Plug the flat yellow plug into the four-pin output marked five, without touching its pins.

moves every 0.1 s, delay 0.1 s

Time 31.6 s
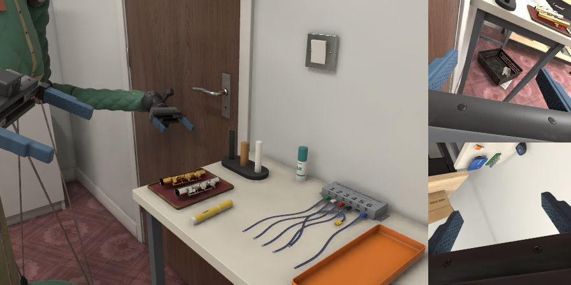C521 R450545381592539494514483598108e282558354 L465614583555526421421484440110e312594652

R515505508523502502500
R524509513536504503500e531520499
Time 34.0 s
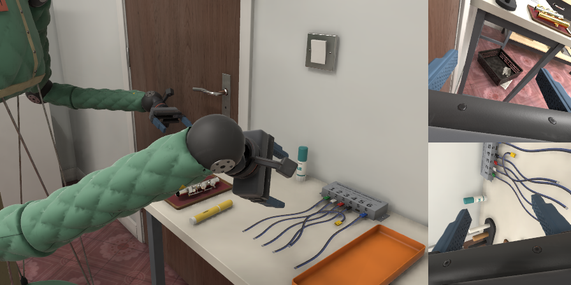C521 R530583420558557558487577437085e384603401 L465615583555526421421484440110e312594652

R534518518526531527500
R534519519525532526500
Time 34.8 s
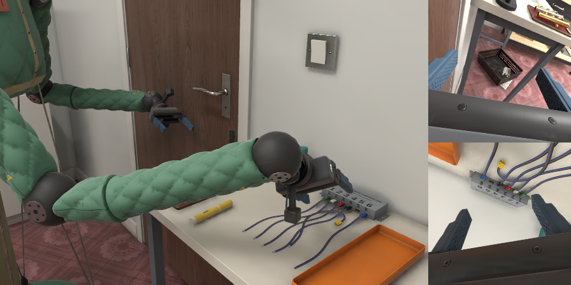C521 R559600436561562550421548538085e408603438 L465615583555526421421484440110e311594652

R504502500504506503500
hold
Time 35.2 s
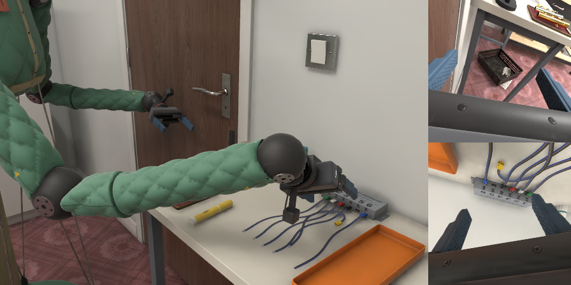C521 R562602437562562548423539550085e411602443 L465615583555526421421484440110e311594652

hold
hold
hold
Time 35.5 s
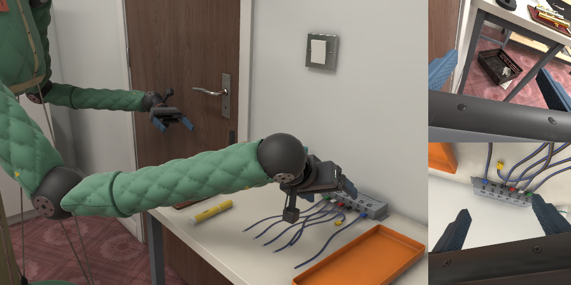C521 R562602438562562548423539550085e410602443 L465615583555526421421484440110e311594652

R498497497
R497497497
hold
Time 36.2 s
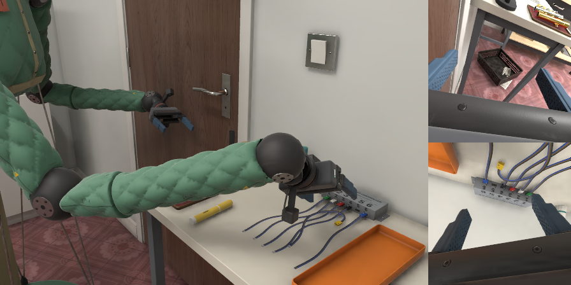C521 R561601437562562548423539550085e410603443 L465615583555526421421484440110e311594652

R504506501495506516460
R506509500492509523460
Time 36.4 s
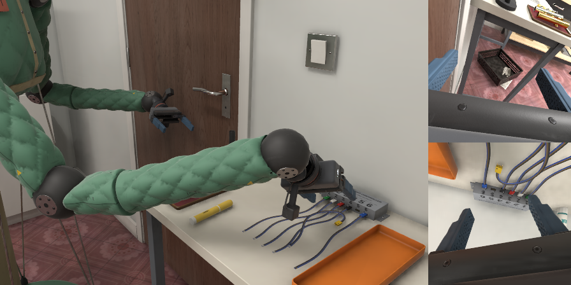C521 R562603437558568545421533552066e412601443 L465615583555526421421484440110e311594652

R507511502491511526460
R506511501490512526473
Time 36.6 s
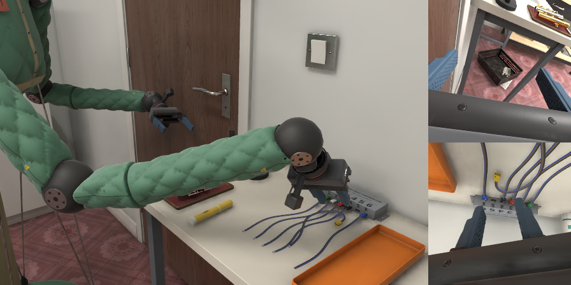C521 R564605438547581536420522556030e417598442 L465615583555526421421484440110e311594652

R506511501489513525500
R506510501488514524500
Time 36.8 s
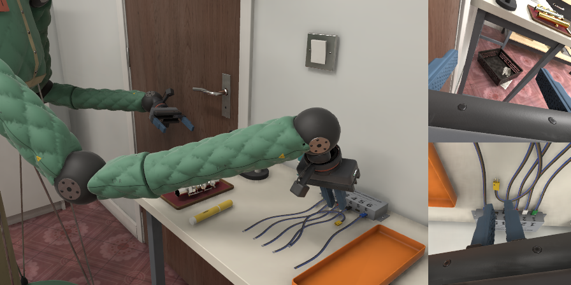C521 R565608438537589528421513560015e424592443 L465615583555526421421484440110e311594652

R506510501487515523500
R505510501487515521500
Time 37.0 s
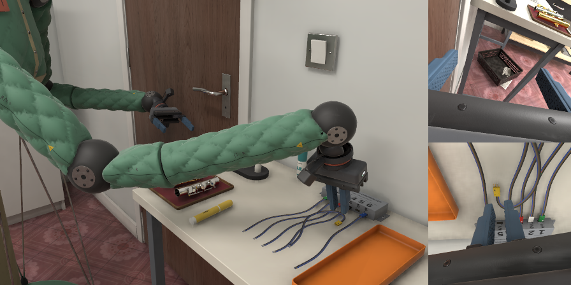C521 R567611439519597515428503569015e432586443 L465615583555526421421484440110e311594652

R503507500490511515500
R502504500494507509500
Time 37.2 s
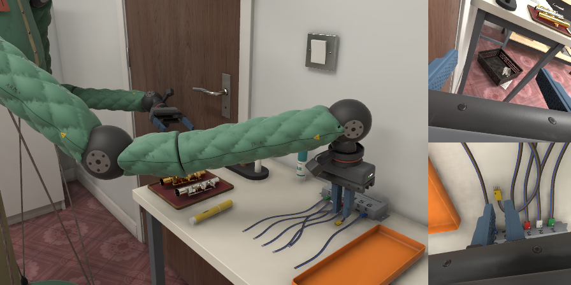C521 R568614439505600504436500576015e439578445 L465615583555526421421484440110e311594652

R500504499497503504500
R499505500
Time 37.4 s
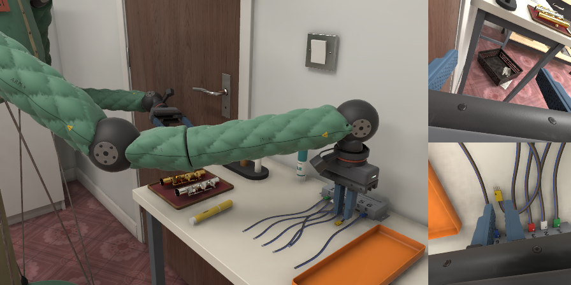C521 R569615439500600501439499579015e442574446 L465615583555526421421484440110e311594652

R498505500
R499503500
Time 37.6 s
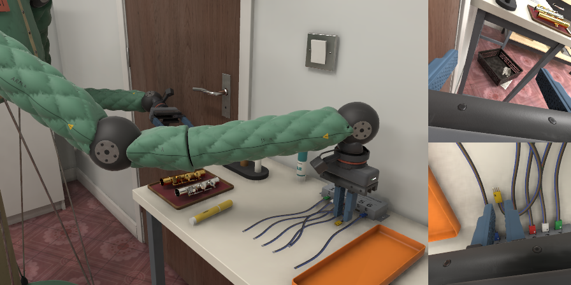C521 R569616439500600500439500579015e443573446 L465615583555526421421484440110e311594652

R499502499
hold
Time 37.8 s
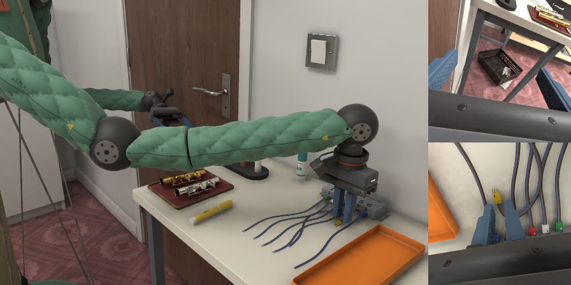C521 R569617439500600500439500579015e443574446 L465615583555526421421484440110e311594652

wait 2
R498499499
R498501499
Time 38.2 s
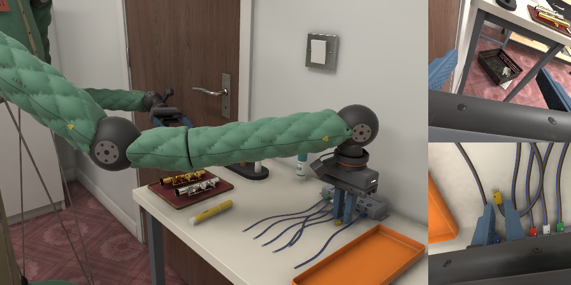C521 R569617439500600500439500579015e443574446 L465615583555526421421484440110e311594652

R498502499
R498502499
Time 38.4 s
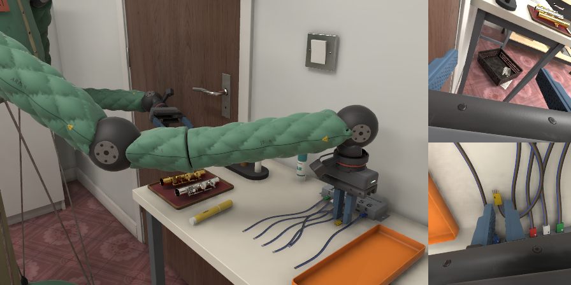C521 R569618439500600500439500579015e443574446 L465615583555526421421484440110e311594652

hold
R499500500
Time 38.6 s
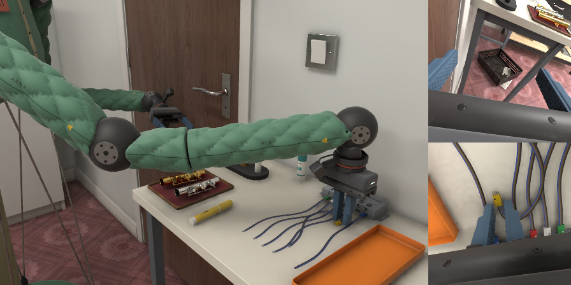C521 R569619439500600500439500579015e443574446 L465615583555526421421484440110e311594652

hold
hold
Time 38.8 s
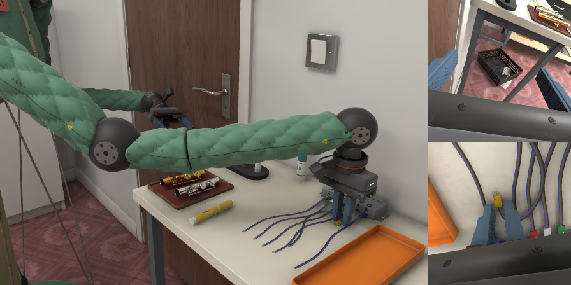C521 R569619439500600500439500579015e442574446 L465615583555526421421484440110e311594652

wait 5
R499498500500500500485
hold
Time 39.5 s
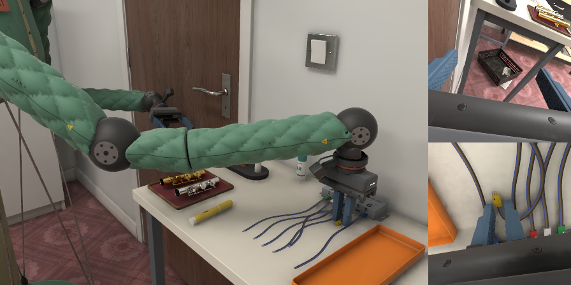C521 R569619439500600500439500579015e443574446 L465615583555526421421484440110e311594652

hold
hold
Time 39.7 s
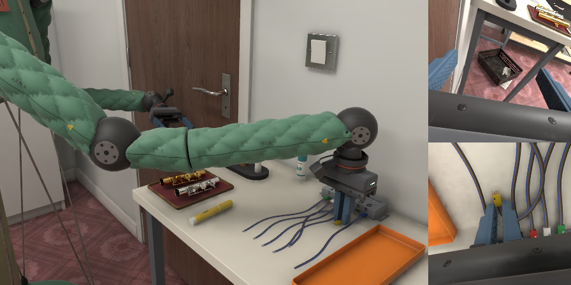C521 R569619439500600500439500579009e443574446 L465615583555526421421484440110e311594652

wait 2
R498497499
R498495499500499500500
R499492499500495500500
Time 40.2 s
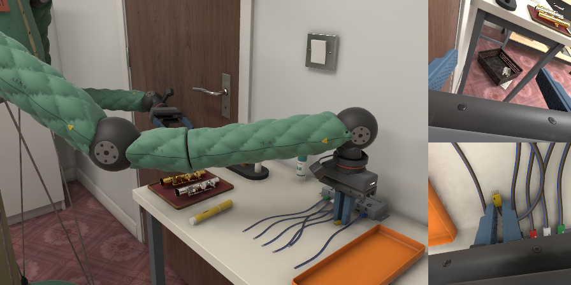C521 R569619439500600500439500579009e443574446 L465615583555526421421484440110e311594652

R499491500500490500500
R499492500500481500500
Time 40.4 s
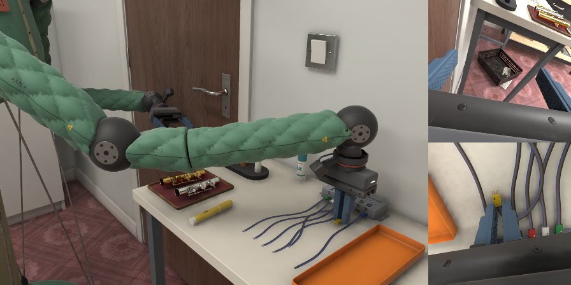C521 R569618439500600500438500578009e443574446 L465615583555526421421484440110e311594652

R499494500500472500500
R499495499500465500500e505491485
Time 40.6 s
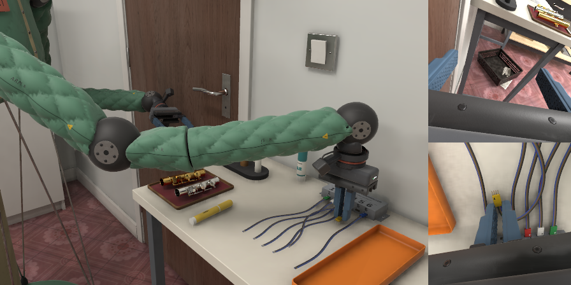C521 R569616440500600500427500568009e443574445 L465615583555526421421484440110e311594652

R500495499501460500500
R500495499501458500500
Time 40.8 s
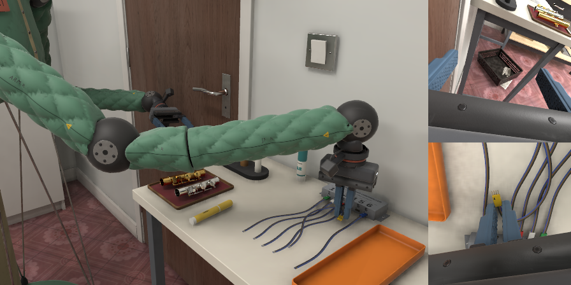C521 R569615440500600499412500548009e443573442 L465615583555526421421484440110e311594652

R500496501501457500500
R500498500500457500500
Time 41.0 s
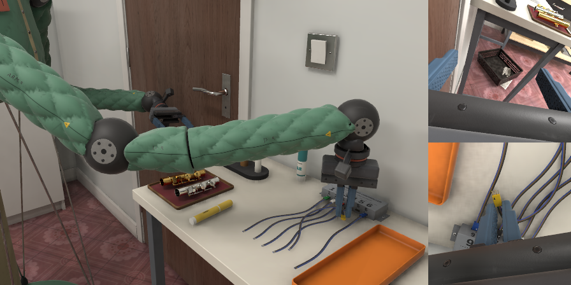C521 R569615440500600500402500519009e443572438 L465615583555526421421484440110e311594652

R500498500500458500500
R499498500501458500500
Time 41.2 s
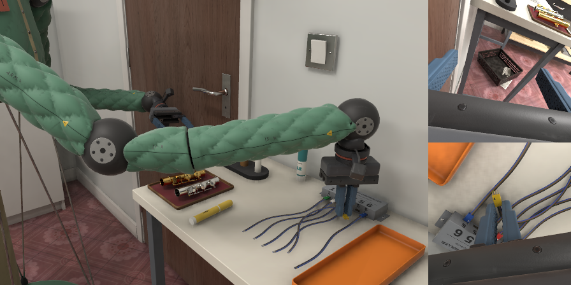C521 R569614440500600500400500494009e443571436 L465615583555526421421484440110e311594652

R500499501501458500500
R501499501500458500500
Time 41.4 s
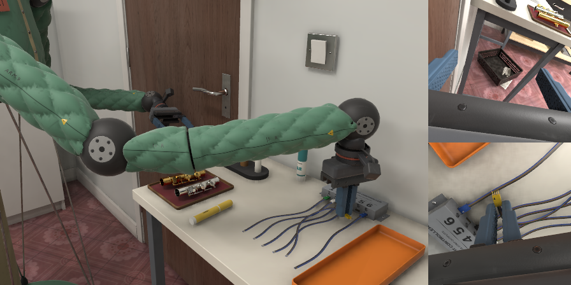C521 R570614440500600499410500456009e443570433 L465615583555526421421484440110e311594652

R501498500500458500500
R500497500501459500500e507487489
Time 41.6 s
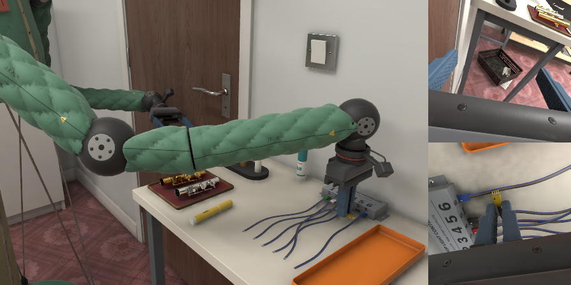C521 R570615441500600499428500431009e444569430 L465615583555526421421484440110e311594652

R500498501501457500500
R500499500500457500500
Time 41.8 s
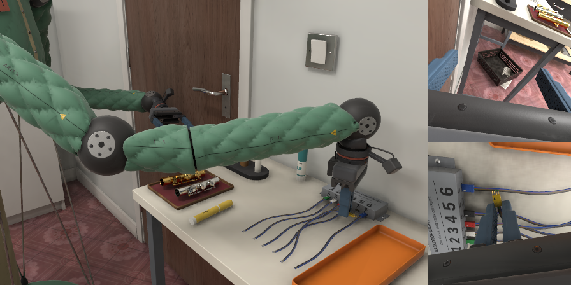C521 R570615441500600499445500416009e444567428 L465615583555526421421484440110e311594652

R501499501500458500500
R501499500500458500500
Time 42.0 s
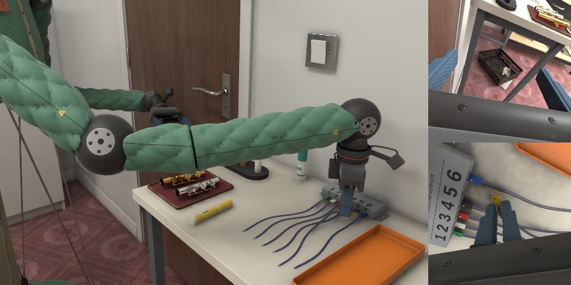C521 R571615441500600500483500402009e445566425 L465615583555526421421484440110e311594652

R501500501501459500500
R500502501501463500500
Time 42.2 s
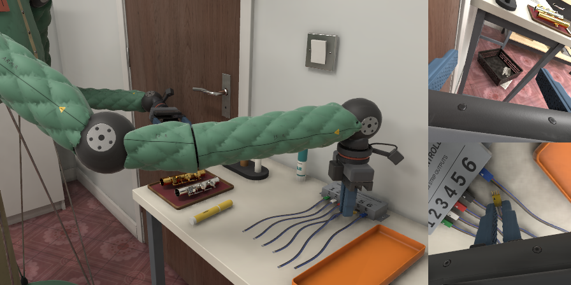C521 R571615441500600499514499401009e446564423 L465615583555526421421484440110e311594652

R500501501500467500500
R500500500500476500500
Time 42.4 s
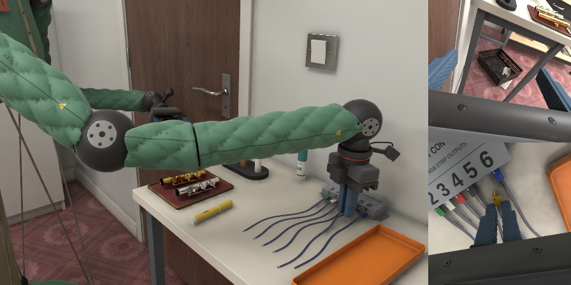C521 R572616442500600500540500409009e446563422 L465615583555526421421484440110e311594652

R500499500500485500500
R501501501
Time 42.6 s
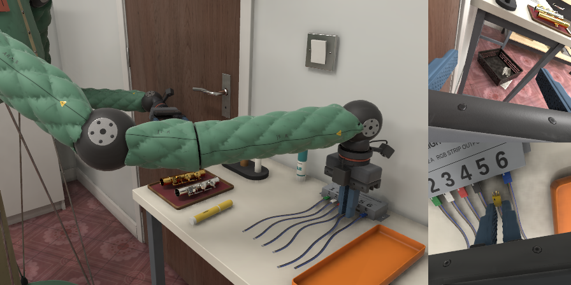C521 R572616442500600500555500416009e447561421 L465615583555526421421484440110e311594652

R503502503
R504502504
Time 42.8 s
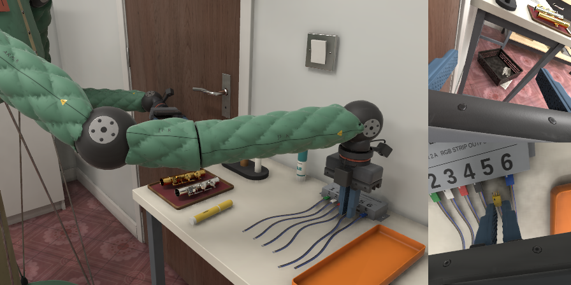C521 R572616442500600500562500422009e447561422 L465615583555526421421484440110e311594652

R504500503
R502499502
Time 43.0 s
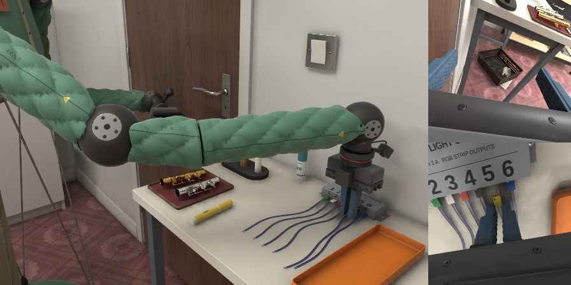C521 R573617443500600500562500421009e448560423 L465615583555526421421484440110e311594652

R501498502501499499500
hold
